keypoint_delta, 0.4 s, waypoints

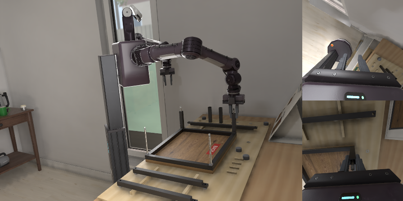R 423 421 1369, -1 100 0, 86 0 -51, 20. L 106 294 1949, 0 100 0, 99 0 -13, 34. Base. Camera 564, -2 21 98, 100 9 0

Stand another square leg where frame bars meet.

R501503500516500491483500511 L500500500 B500500500
